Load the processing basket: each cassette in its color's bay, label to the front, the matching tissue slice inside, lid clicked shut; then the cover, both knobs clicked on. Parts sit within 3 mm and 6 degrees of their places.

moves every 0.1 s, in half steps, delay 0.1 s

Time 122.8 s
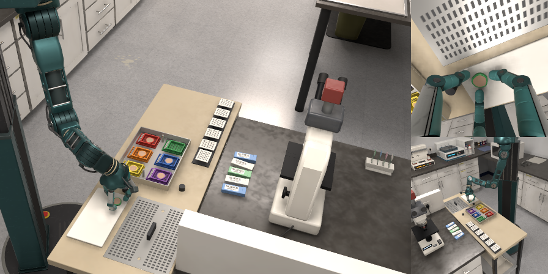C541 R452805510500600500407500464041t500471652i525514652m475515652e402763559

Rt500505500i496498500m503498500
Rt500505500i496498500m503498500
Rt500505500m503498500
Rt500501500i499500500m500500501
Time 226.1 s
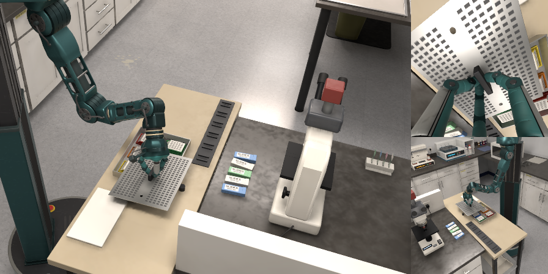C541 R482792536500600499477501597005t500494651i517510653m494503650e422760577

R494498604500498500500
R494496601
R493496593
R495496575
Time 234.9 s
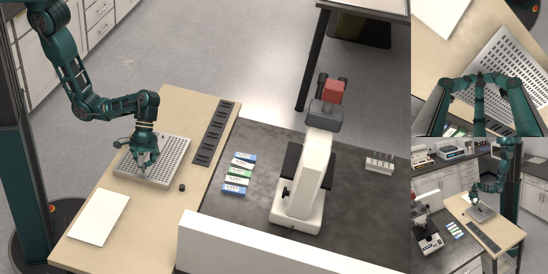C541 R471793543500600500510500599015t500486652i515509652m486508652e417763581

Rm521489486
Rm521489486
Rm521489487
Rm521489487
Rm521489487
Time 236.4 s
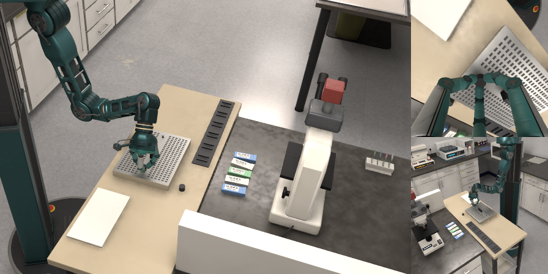C541 R471795542500600500510500599015t500486652i515509652m486508652e416763581

R500514500m522490487
R500512500m522490487
R500508500m522490487
Rt500517491i476487485m523489486
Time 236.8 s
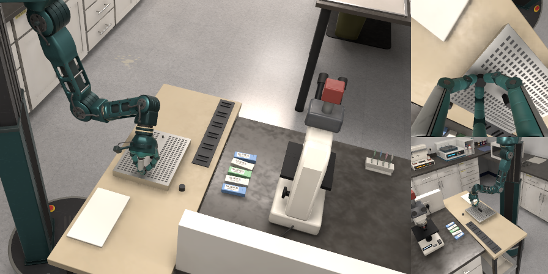C541 R471798542500600500510500599015t500486652i515509652m486508652e415763582

Rt500519489i473485482m526488483
Rt501522487i471484479m529486480
Ri470483478m530486479
Rm530486479
R500510500i470483478m530486479
R500514500m530486479
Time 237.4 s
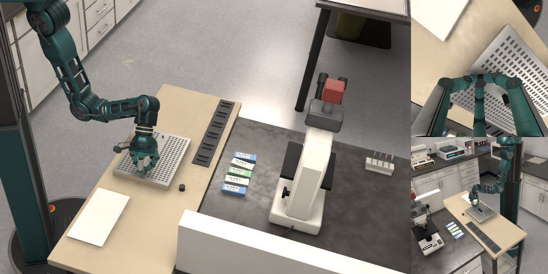C541 R471798542500600500510500599015t500486652i515509651m486508651e415763582

R499518502m530486479
R499522502i470483479m530486479
R500524500m530486479
Rt500523486i471483479
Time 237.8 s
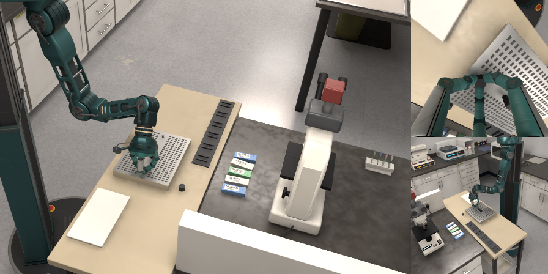C541 R471798542501600499510501599015t500487651i515509651m486508651e415763582

R500514500
R500508500
R500502500
R500496500
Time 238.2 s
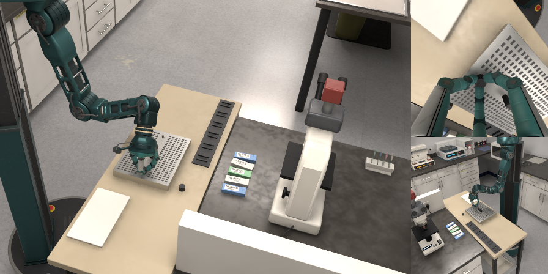C541 R471798542500600500510500599015t500487651i515509651m486508651e415763582

R500496500
R500494500t500521488i473484482m526485482
Rt500522487i472484480m527484480
Rt500523486i470483479m528484479
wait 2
R500498500
R500500500t500518490i477486485m522487485
Rt500506497i491495496m508495496
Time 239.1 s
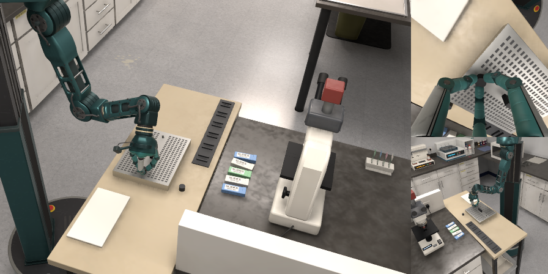C541 R471798542500600500510500599015t500487651i515509652m486508651e415763582

Rt500499500i501500500m499500500
Rt500499500
Rt500499500i501501500m499501500
Rt500498500i501501500m499501500
Rt500493500i504502500m495503500
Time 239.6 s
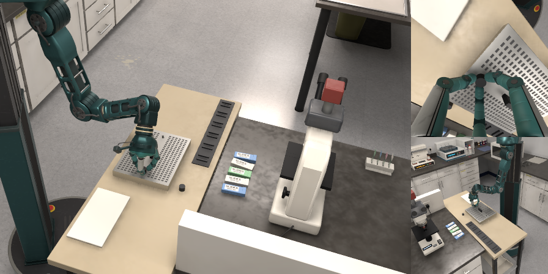C541 R471798542500600500510500599020t500484652i518510652m484509652e415763582

Rt500493500i505503500m495503500
Ri503502500m497502500
Ri501500500
Rt500499500
Rm499500500
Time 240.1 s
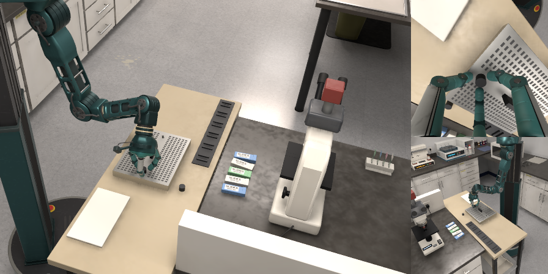C541 R471798542500600500510500599032t500476652i521512652m479512652e415763582

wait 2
R500488500
R500476500t500499500i501500500m499501500
R508474497500502500500
R521478494500508500500
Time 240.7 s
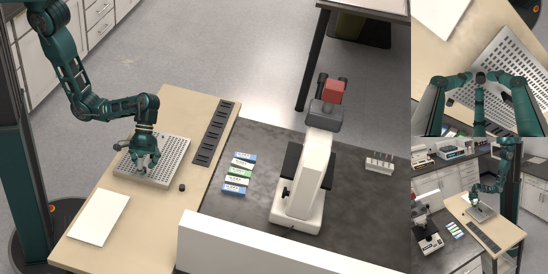C541 R471795542500600500510500599033t500476652i522512652m479512652e416763582

R550486485500518500500
R578496478500526500500
R597500474500532500500
R604502472500534500500
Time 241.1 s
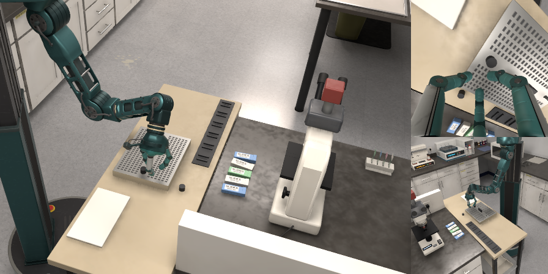C541 R483793539500600500525500597034t500475652i522513652m478513652e427758578

R600504474498532499500
R588510476500528497500
R563512483500522497500
R536512489500514500500
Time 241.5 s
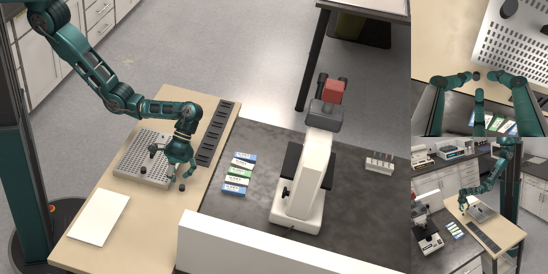C541 R503794533500600500546500589034t500475652i522513652m478513652e447743571

R517510496500506500500
hold
hold
hold
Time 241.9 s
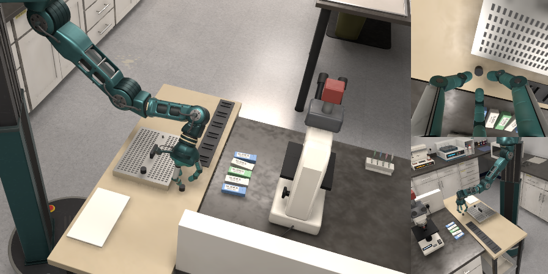C541 R507795532500600500550500587034t500475652i522513652m478513652e453737569

hold
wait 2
R500504497
R498514496
R498526496
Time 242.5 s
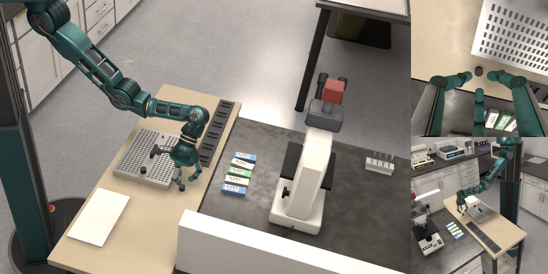C541 R507796532500600500550500587034t500475652i522513652m478513652e453737569

R498538499
R500544500t500502500i498499500m502499500
R500534500t500504500i496498500m504498500
R500518500t500504500
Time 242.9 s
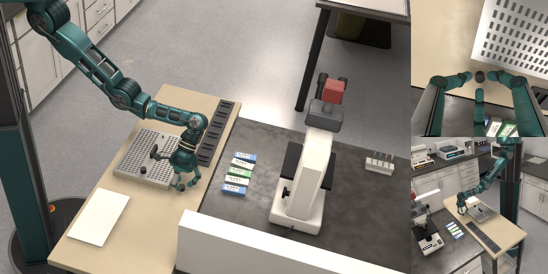C541 R506803532500600500550500587033t500476652i522513652m478513652e454736569

R500506500t500504500i496498500m504498500
Rt500504500i496498500m504498500
Rt500504500i496498500m504498500
Rt500504500i496498500m504498500
